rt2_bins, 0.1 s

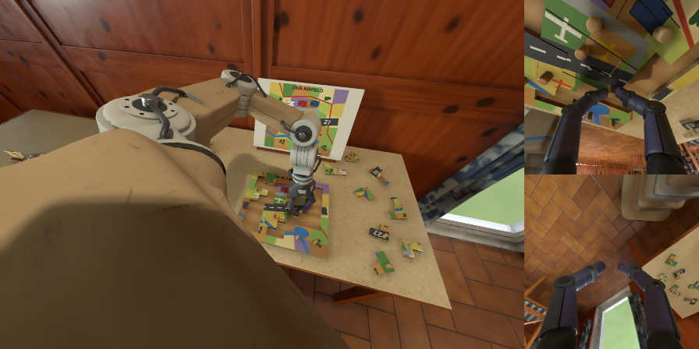R 320 -342 318, 0 0 -100, 0 100 0, 18, tips 0 -17 146, 0 17 147. L 325 249 35, -5 -26 -96, 99 -16 -1, 7, tips 0 12 145, 0 -11 146. Base. Head 59 51. Camera 58 65 614, 32 54 -78, 86 -51 0

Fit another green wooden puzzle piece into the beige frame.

0 128 128 128 128 128 128 219 128 128 128 128 128 128 128 128 127 128 128 128 255 128 128 128 128 128 128 128 128 128 128 128
